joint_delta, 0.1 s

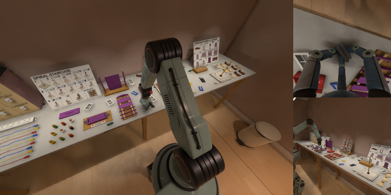R joints 6 43 111 1 22 -78, 457 -52 18, 0 0 -100, 32 95 0, 22, tips 0 -18 146, 20 11 147, -14 7 148. Torso joints 318. Base. Camera 35 173 745, 55 -31 -78, -49 -87 0

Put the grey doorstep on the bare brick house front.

R500499500500501500495t500499500i498500499m506497499
